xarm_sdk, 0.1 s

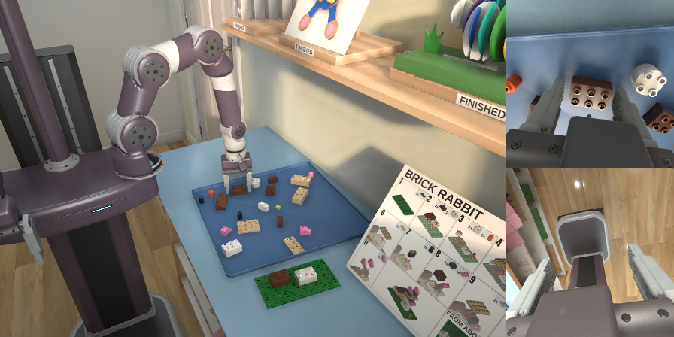R 335 -97 260, 0 0 -100, 0 -100 0, 94. L -8 488 23, 0 0 -100, 32 95 0, 62. Base. Camera 974 114 742, -78 34 -52, 43 90 -5
right.set_servo_cartesian([335.3, -97.2, 260.1, 179.9, 0.1, 0.0])
right.set_gripper_position(850)
left.set_servo_cartesian([-7.7, 487.8, 22.5, -180.0, 0.0, 161.2])
left.set_gripper_position(565)
base.move(0.0, 0.0, 0.0)

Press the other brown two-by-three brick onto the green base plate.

right.set_servo_cartesian([335.4, -96.9, 260.1, 180.0, 0.1, 0.0])
left.set_servo_cartesian([-7.7, 488.4, 22.5, -180.0, 0.0, 161.2])
base.move(0.0, -0.1, 0.0)
